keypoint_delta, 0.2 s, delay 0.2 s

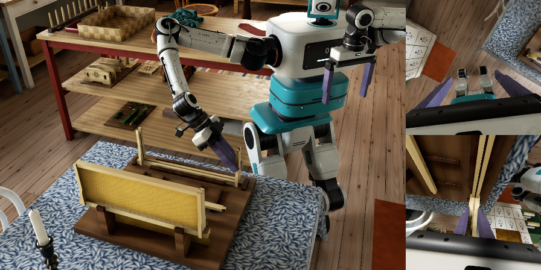R 84 807 1033, 61 76 -24, 36 0 93, 24. L 438 625 1145, 0 100 0, -95 0 -31, 128. Base. Camera 909, -2 55 83, 100 3 0

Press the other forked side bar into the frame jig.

R500502499490502483506501524 L499500498500501501500500501 B500500500
